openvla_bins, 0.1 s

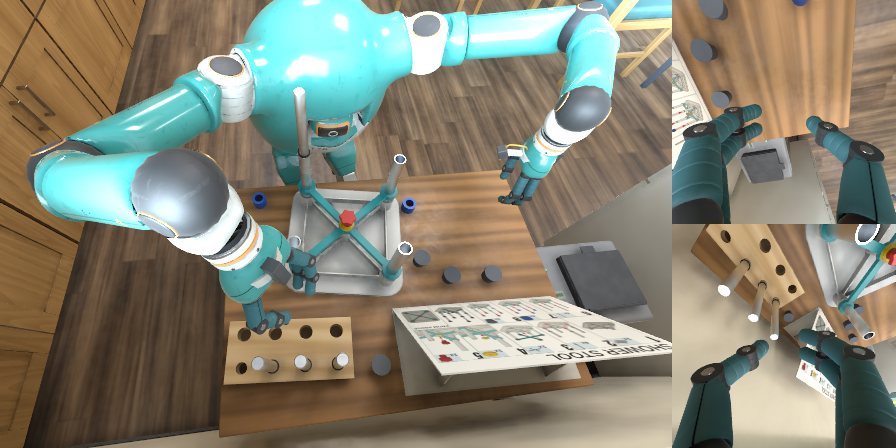R -61 107 436, 28 57 77, 48 -78 40, 33, tips 0 -26 145, 12 24 146, -12 24 146. L 399 -88 720, -3 43 90, 13 -89 43, 49, tips 0 34 145, 12 -32 146, -12 -32 146. Base. Camera 787, 4 -45 -89

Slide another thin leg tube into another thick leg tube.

128 146 132 128 127 127 67 128 128 128 128 128 128 128 128 128 128 128 128 128 128 128 99 128 128 128 128 128 128 128 128 128 128 128 128
